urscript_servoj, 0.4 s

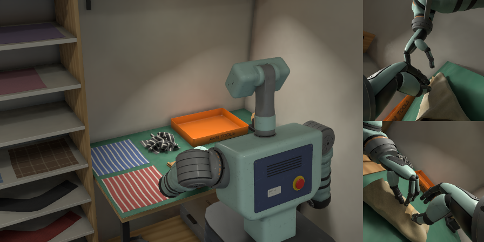R joints 7 18 3 135 40 -88 34, 461 -259 83, 33 3 -94, 94 7 33, 38, tips 13 14 105, 18 65 105, 3 64 105. L joints 57 5 -52 64 123 -33 -70, 474 -225 49, 6 -69 -72, -6 72 -70, 1, tips 13 -32 104, 18 -46 105, 3 -47 105. Torso joints 197. Base. Camera -789 782 1013, 78 -44 -44, -48 -87 2
servoj([0.1143, 0.3103, 0.0593, 2.3572, 0.6919, -1.5280, 0.5965]) # right
rq_move(135) # right
set_thumb([0.013, 0.014, 0.105]) # right
set_index([0.018, 0.065, 0.105]) # right
set_middle([0.003, 0.064, 0.105]) # right
servoj([0.9883, 0.0859, -0.9131, 1.1099, 2.1511, -0.5743, -1.2243]) # left
rq_move(251) # left
set_thumb([0.013, -0.032, 0.104]) # left
set_index([0.018, -0.046, 0.105]) # left
set_middle([0.003, -0.047, 0.105]) # left
set_torso([0.197])
set_base([0.000, 0.000, 0.0000])

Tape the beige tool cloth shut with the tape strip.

servoj([0.3078, 0.3109, 0.0801, 2.2533, 0.9272, -1.9658, 0.7848]) # right
set_thumb([0.013, 0.014, 0.104]) # right
set_index([0.018, 0.065, 0.106]) # right
set_middle([0.004, 0.065, 0.105]) # right
servoj([0.9875, 0.0840, -0.9120, 1.1074, 2.1518, -0.5758, -1.2269]) # left
rq_move(238) # left
set_thumb([0.012, -0.029, 0.105]) # left
